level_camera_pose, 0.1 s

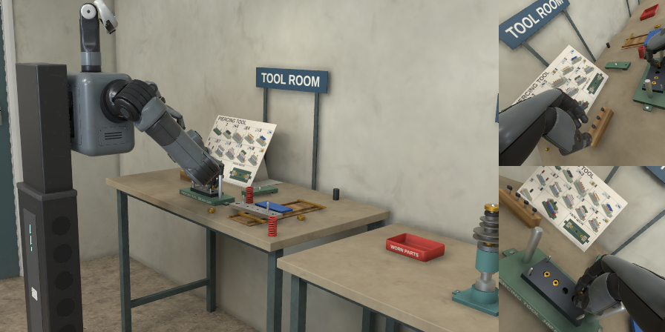R -140 531 2201, 4 100 5, 70 -7 71, 3, tips 17 37 124, 24 57 125, 6 57 124, -14 43 56. L -324 379 2488, 0 100 0, -98 0 -20, 18, tips 17 -30 123, 25 -64 125, 6 -64 125, -13 -40 66. Base. Camera 1393, 0 20 98, 100 -1 0
R465633800504600505570493571003t500500500i500500500m500500500r500500500 L419595872500600500402500480018t500500500i500500500m500500500r500500500 B500500500

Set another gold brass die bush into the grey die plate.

R465633800504600505570493571000t501508497i500495498m500498499 Li500501500
